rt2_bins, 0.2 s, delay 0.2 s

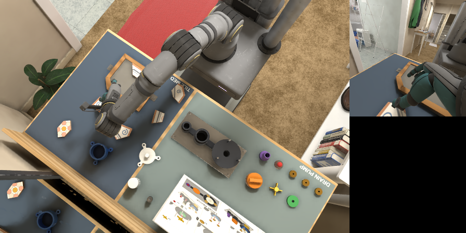R 449 -218 53, 4 -56 -83, -100 -8 1, 44, tips 13 1 104, 13 78 105, 5 37 62. Base. Camera 551 157 1075, -16 -12 -98, -59 81 0

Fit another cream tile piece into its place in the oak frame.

0 136 133 127 126 128 128 118 128 128 128 128 128 128 128 128 128 128 128 128
